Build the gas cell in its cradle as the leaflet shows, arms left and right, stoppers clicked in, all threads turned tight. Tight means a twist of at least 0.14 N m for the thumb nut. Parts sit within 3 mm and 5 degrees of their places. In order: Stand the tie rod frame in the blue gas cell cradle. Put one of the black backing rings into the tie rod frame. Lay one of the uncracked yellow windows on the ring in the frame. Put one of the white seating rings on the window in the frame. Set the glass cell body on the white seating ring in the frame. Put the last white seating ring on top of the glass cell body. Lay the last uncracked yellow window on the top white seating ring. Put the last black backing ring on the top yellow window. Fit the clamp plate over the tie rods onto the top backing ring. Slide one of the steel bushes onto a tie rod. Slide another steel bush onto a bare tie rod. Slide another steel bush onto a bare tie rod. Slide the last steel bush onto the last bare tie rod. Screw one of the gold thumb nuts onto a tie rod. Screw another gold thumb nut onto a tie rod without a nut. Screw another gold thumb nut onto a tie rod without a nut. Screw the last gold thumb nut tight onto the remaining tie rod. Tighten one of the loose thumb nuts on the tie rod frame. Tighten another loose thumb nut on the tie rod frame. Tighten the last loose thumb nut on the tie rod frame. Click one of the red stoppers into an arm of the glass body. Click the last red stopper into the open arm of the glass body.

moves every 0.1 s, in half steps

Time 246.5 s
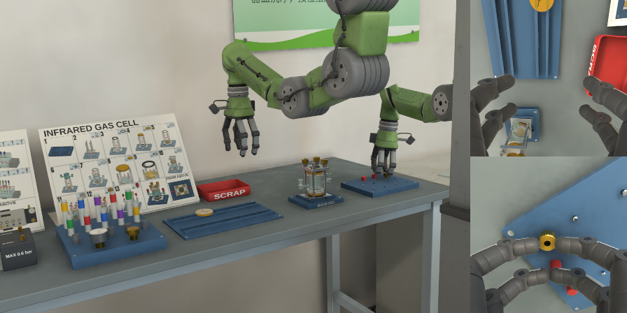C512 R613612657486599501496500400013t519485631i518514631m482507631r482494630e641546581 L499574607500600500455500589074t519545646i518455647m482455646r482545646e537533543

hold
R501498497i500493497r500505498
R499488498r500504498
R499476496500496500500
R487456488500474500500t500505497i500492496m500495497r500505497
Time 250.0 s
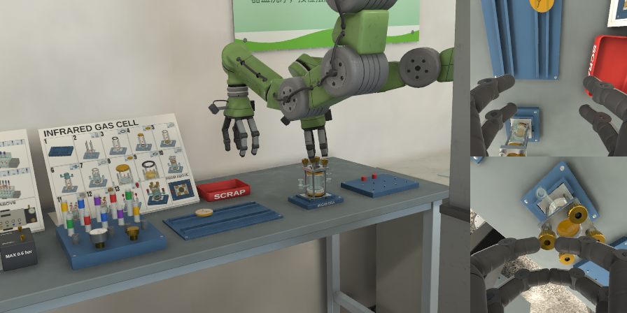C512 R554584606513599497519500598012t519485631i518514631m482506630r482495630e614521569 L498574607500600500455500589074t519545646i518455647m482455646r482545646e537533543

R504508499
R504510499
R504510499
hold
R502502499
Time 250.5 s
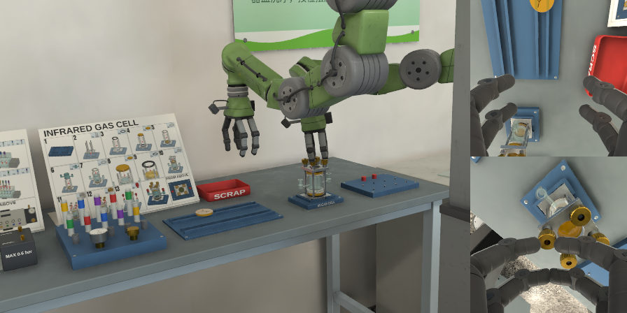C512 R555586605513599498519500598012t519485631i518513631m482506630r482495630e614522569 L499574607500600500455500589074t519545646i518455647m482455646r482545646e537533543

hold
R502498499
hold
hold
hold
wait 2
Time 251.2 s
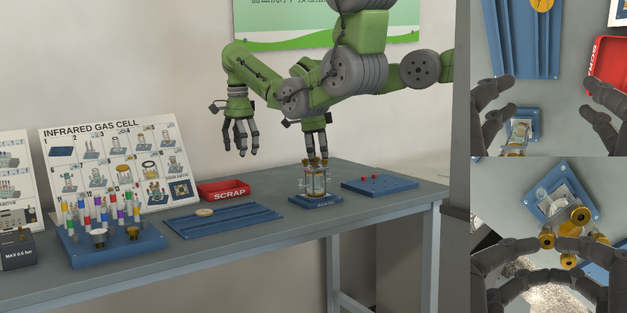C512 R555586605513599497519500598012t519485632i518513631m482506630r482495630e614522569 L498574607500600500455500589074t519545646i518455647m482455646r482545646e537533543

R500500494500548500500
R497502486500596500500t500509494i500487493m500489494r500510494
R493502486500620500500t500510493i500486492m500489493r500511493
R489502487500622500500t500510494
R488502489500622500500m500489493
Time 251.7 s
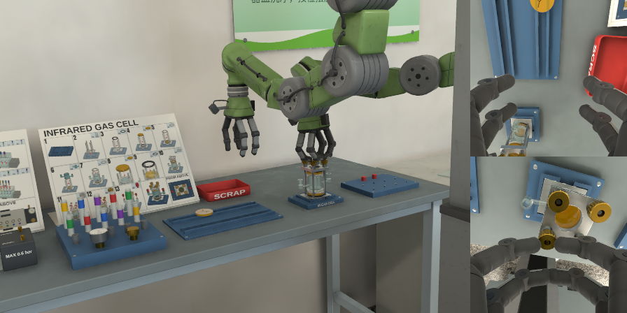C512 R553586603508599489581500558012t519485631i518514631m482506630r482495629e614527570 L499574607500600500455499589074t519545646i518455647m482455646r482545646e537533543

R487502492498622501500
R486502496498622501500
R485502501498622501500
R486502507500622500500
R489502510500622500500
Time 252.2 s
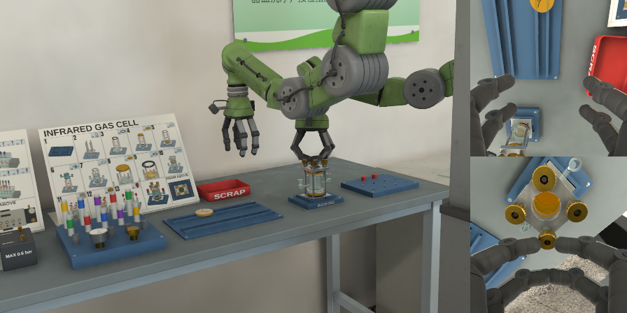C512 R548586602494599488590500456012t519485631i518514631m482506630r482495629e617535569 L498574607500600500455500589074t519545646i518455647m482455646r482545646e537533543

R491502512500622500500
R494502513500620500500
R495502517500622500500
R500502517501620502500
R504502518501620502500
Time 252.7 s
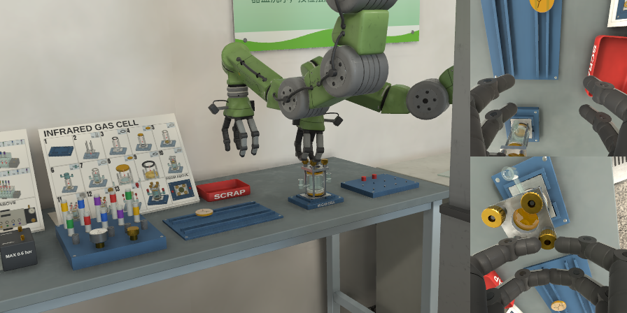C512 R545586606487599500504500400012t519486631i518514631m482506630r482495629e619541567 L498574607500600500455500589074t519545646i518455647m482455646r482545646e537533543

R508502516501620502500
R512502515500620500500
R515502512500622500500
R517502511500622500500
R519502506500620500500
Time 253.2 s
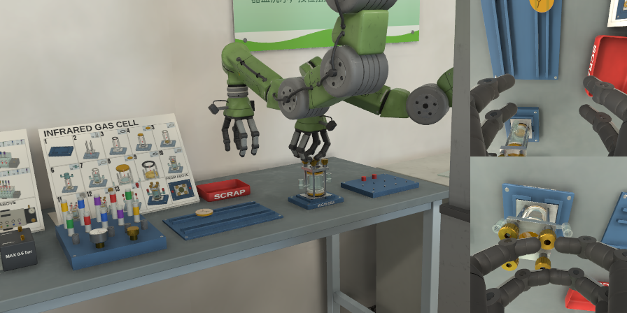C512 R548586610493599512413500450012t519486631i518514631m482506630r482495629e617544566 L498574607500600500455500589074t519545646i518455647m482455646r482545646e537533543

R520502503500620500500
R521502499500620500500
R520502495500620500500
R518502492500620500500
R517502488500622500500
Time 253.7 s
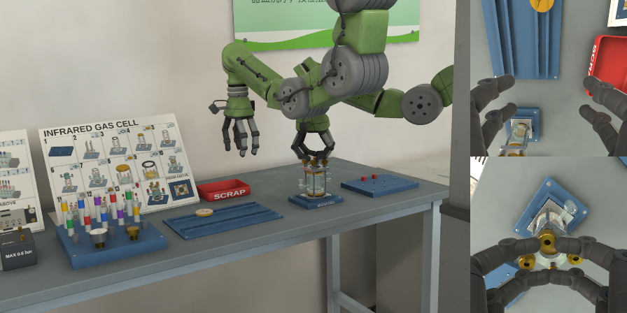C512 R553586610507599512414500552012t519485631i518514631m482506630r482495629e614544568 L499574607500600500455500589074t519545646i518455647m482455646r482545646e537533543

R514502485500622500500
R511502483500622500500
R507502483499612498500
R504502488499572498500
R502502493500530500500
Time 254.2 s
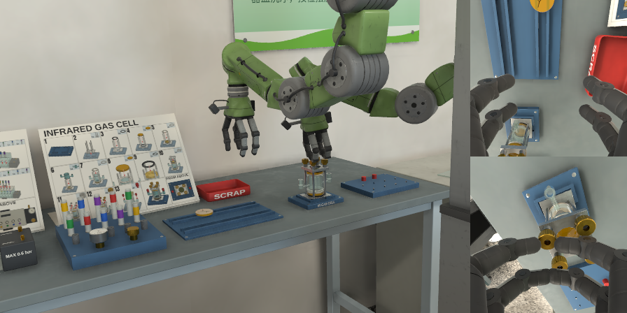C512 R555586607514599501493500600012t519485631i518514631m482506630r482495629e612544570 L499574607500600500455499589074t519545646i518455647m482455646r482545646e537533543

hold
hold
R502500499t500508495i500489495m500491495r500508495
R502500499499490498500t500503499i500496499m500497499r500503499
R501500504499452498500t500499500i500501500m500501500r500499500
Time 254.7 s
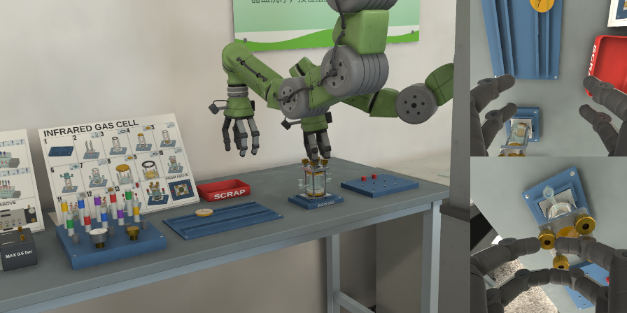C512 R555586607514599502490500600012t519485631i518513631m482506630r482495630e612544570 L498574607500600500455500589074t519545646i518455647m482455646r482545646e537533543

R500500511500408500500t500498500m500501500r500499500
R496500512500382500500t500497500i500502500m500502500r500498500
R491498512500378500500t500497500i500503500m500502499r500498499
R491498510500380500500t500497500i500505500m500506500r500494500
R490498508500390500500t500500499m500507500r500492500
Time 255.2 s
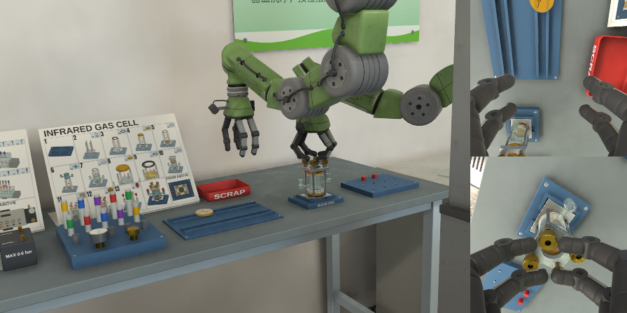C512 R552586610506599512410500544020t519481631i518518631m482511630r482490630e614544568 L498574607500600500455500589074t519545646i518455647m482455646r482545646e537533543

R494498502500428500500i500501500r500493501
R498498501t500502500i500498500r500495501
hold
Rt500501500i500498499m500501500
R502498499t500504499i500497499m500498500r500503500
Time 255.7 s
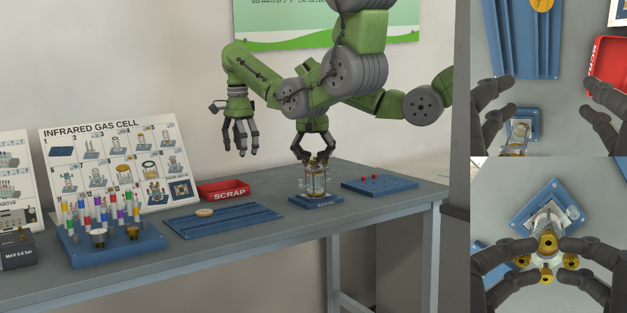C512 R551586611503599513403500523017t519483631i518517631m482515630r482484631e615545567 L498574607500600500455500589074t519545646i518455647m482455646r482545646e537533543

Rt500506499i500494499m500495500r500505500
R502498499t500505500i500495500
R502500499500504500500t500499500i500500501m500495500r500505500
R502500499500506500500i500500499m500495500r500505500
R504502499500510500500m500495500r500505500
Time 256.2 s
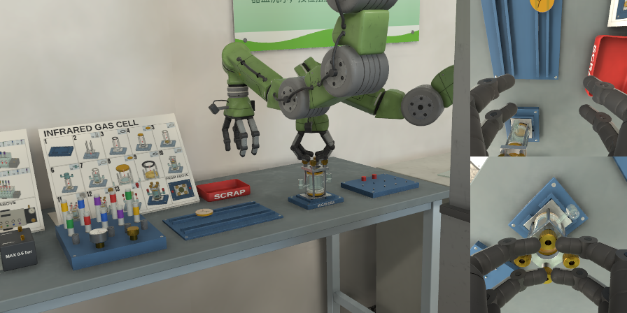C512 R551586611504599513404500526014t519485631i518515631m482509630r482491631e615545567 L499574607500600500455500589074t519545646i518455647m482455646r482545646e537533543

R506500498500520500500m500495500r500505500
R509498497500554500500t500502499i500497499m500498499r500502499
R514498493500590500500t500505498i500493498m500496497r500505497
R515498488502610499500t500506498i500493497m500495496r500505496
R512500485502614499500i500492496r500506496
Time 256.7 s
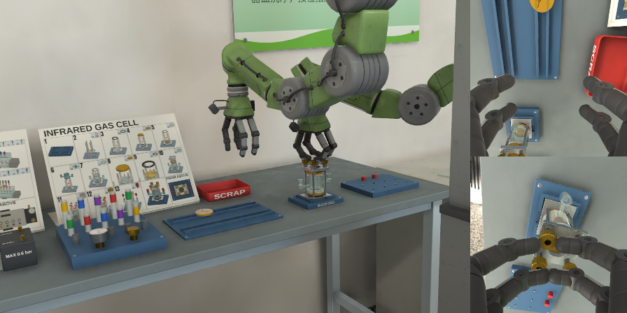C512 R554586609511599508440500580013t519485631i518514631m482506630r482494630e613544568 L499574607500600500455500589074t519545646i518455647m482455646r482545646e537533543

R509500484500614500500t500506497i500491496m500494497
R505500485500608500500t500507496i500490495m500493496r500507496
R503502490500570500500i500489495
Rt500508496i500488494m500492495r500508495
hold
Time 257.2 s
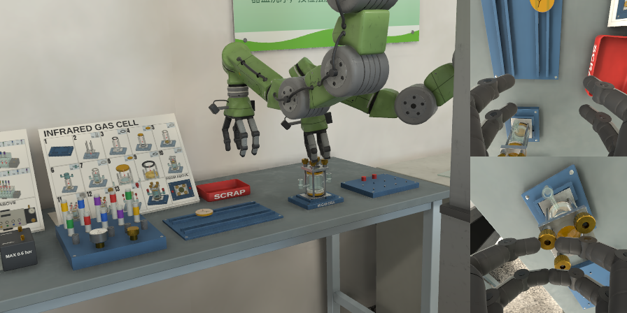C512 R555586606514599500498500600013t519485631i518514631m482506629r482494629e611544570 L499574607500600500455500589074t519545646i518455647m482455646r482545646e537533543

Rt500509495i500487493m500490494r500510494
Rt500507497i500490495m500492496r500508496
R502500499t500503499i500496499m500497499r500503499
R503498501500492500500t500499500i500501500m500501500r500499500
R500498506500450500500t500498500
R498498513500404500500t500497500i500503500m500502500r500498500
R496500512500378500500t500497500i500504500m500503500r500498500
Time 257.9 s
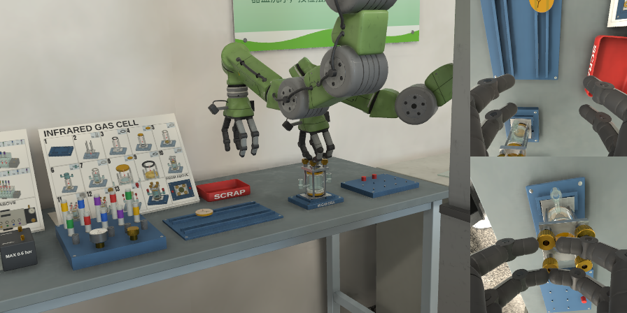C512 R554586609512599506455500589017t519483631i518515631m482508630r482492630e612544569 L498575607500600500455500589074t519545646i518455647m482455646r482545646e537533543

R493498511500376500500m500508500r500492500
R489498510501376502500t500501500i500501500
R487498507501376502500i500499500m500506501
R487498505500376500500r500497501
R485498501502376499500
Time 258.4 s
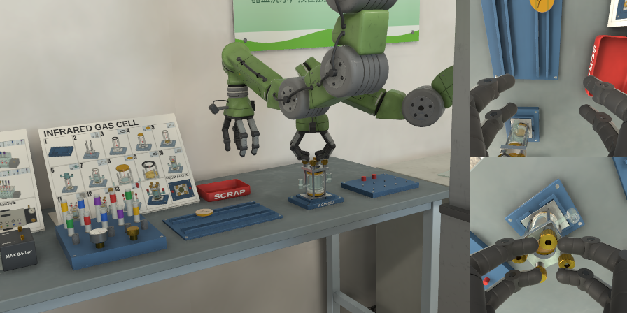C512 R550586611500599513400500499017t519483631i518517631m482515631r482485630e615545567 L498574607500600500455500589074t519545646i518455647m482455646r482545646e537533543

R484500497500376500500
R487498492501374502500
R490498489501376502500
R492500484500376500500
R494500483500376500500
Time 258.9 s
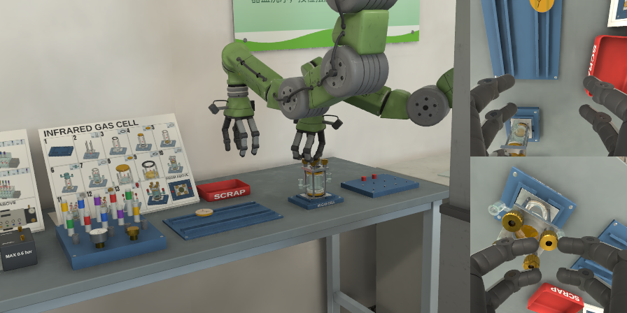C512 R546586608488599506457500410017t519483631i518516631m482516631r482484631e618545567 L499574607500600500455500589074t519545646i518455647m482455646r482545646e537533543

R496498482500376500500
R500498483500376500500
R506498481500374500500
R510500481500374500500
R514498485500376500500
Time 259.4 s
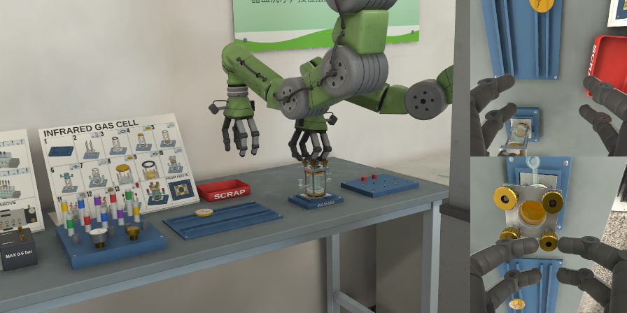C512 R547587603490599492562500422017t519483631i518516631m482516631r482484631e618541568 L498574607500600500455500589074t519545646i518455647m482455646r482545646e537533543

R515498488498376501500
R518498490498374501500
R519498493500374500500
R518498498501376502500
R520498502501376502500
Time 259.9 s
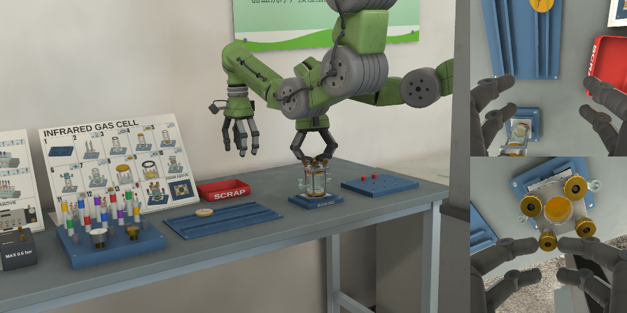C512 R551586602503599486598500521017t519483631i518516631m482516631r482484631e615534570 L498574607500600500455500589074t519545646i518455647m482455646r482545646e537533543

R518498504500376500500
R518500509500374500500
R515498512500382500500
R509498507500424500500
hold
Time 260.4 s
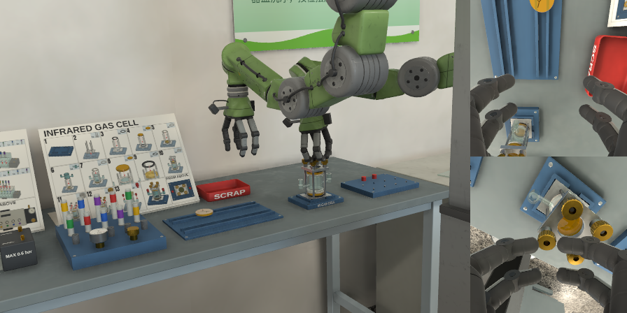C512 R554586604513599493545500589017t519483631i518516631m482516631r482484631e613527570 L498574607500600500455500589074t519545646i518455647m482455646r482545646e537533543

hold
hold
R503500497t500506500i500495500m500495500r500505500
hold
R503500497500504500500t500502500i500495500m500495500r500505500
R504500499500506500500t500499499i500499499m500495500r500505500
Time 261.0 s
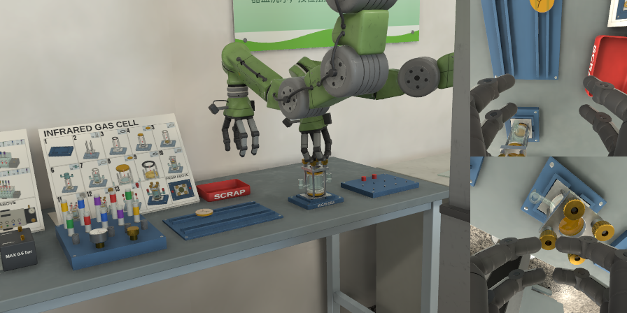C512 R554586604512599493546500589013t519486632i518514632m482511631r482489631e614527569 L498574607500600500455500589074t519545646i518455647m482455646r482545646e537533543

R502502499500510500500m500495500r500505500
R501500497500520500500m500495500r500505500
R497498492500558500500t500501499i500498499m500499499r500501499
R493498487500598500500t500505498i500494497m500496497r500504497
R488500489500620500500i500493497m500496496r500505496
